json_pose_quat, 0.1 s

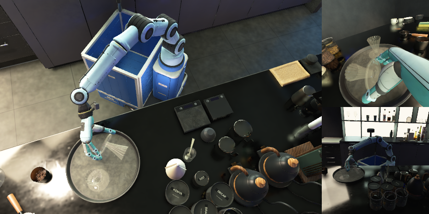R 247 -834 52, 69 2 -72, 2 -100 0, 114, tips 18 -14 146, 25 122 149, 4 125 148, -15 126 144, -33 123 122. Camera 586 -1026 1120, -16 41 -90, 90 42 4
{"arm": {"position": [0.247, -0.834, 0.052], "rotation": [0.005, -0.927, -0.010, -0.374], "gripper": 0.114, "thumb": [0.018, -0.014, 0.146], "index": [0.025, 0.122, 0.149], "middle": [0.004, 0.125, 0.148], "ring": [-0.015, 0.126, 0.144], "little": [-0.033, 0.123, 0.122]}}

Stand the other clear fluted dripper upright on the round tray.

{"arm": {"position": [0.250, -0.834, 0.057], "rotation": [0.004, -0.953, -0.010, -0.302], "thumb": [0.018, -0.021, 0.143], "index": [0.025, 0.131, 0.144], "middle": [0.004, 0.132, 0.146], "ring": [-0.015, 0.131, 0.141], "little": [-0.034, 0.131, 0.117]}}
